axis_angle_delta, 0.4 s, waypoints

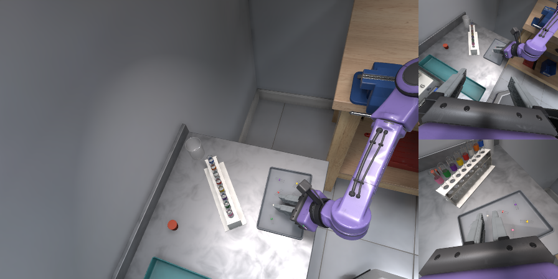R 498 -202 47, 75 -17 -64, -22 -98 0, 20. L 435 72 261, 30 -68 -67, -92 -38 -2, 94. Camera 440 69 884, 34 -42 -84, -92 -34 -20

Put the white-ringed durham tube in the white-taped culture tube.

right position: 0.4 0.0 -0.5; rotation: 0.51 0.78 0.36 0.3
left position: 0.0 0.0 0.0
